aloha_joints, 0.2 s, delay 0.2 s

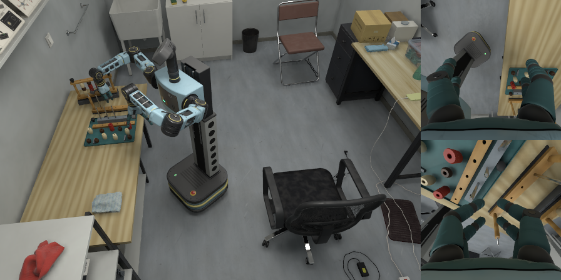R joints 74 103 -73 112 -87 94 -82, 326 -496 971, -8 -2 -100, 2 -100 2, 20, tips 18 -18 131, 19 18 131, -19 18 131, -19 -18 131. L joints 114 27 -82 109 -63 100 50, 349 37 1126, 0 0 -100, 81 -59 0, 112, tips 19 66 131, 19 -66 131, -19 -66 131, -19 66 131. Torso joints 685. Base. Camera 784 1250 2262, -41 -54 -74, -76 65 -5
[1.996, 0.465, -1.434, 1.906, -1.097, 1.738, 0.879, 1.00, 0.019, 0.066, 0.131, 0.019, -0.066, 0.131, -0.019, -0.066, 0.131, -0.019, 0.066, 0.131, 1.288, 1.805, -1.276, 1.950, -1.512, 1.647, -1.432, 0.17, 0.018, -0.018, 0.131, 0.019, 0.018, 0.131, -0.019, 0.018, 0.131, -0.019, -0.018, 0.131, 0.685, 0.000, 0.000, 0.000]

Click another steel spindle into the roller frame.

[1.996, 0.465, -1.434, 1.906, -1.098, 1.737, 0.880, 1.00, 0.019, 0.066, 0.131, 0.019, -0.066, 0.131, -0.019, -0.066, 0.131, -0.019, 0.066, 0.131, 1.278, 1.805, -1.270, 2.059, -1.482, 1.639, -1.306, 0.17, 0.018, -0.018, 0.131, 0.019, 0.018, 0.131, -0.019, 0.018, 0.131, -0.019, -0.018, 0.131, 0.685, 0.000, 0.000, 0.000]
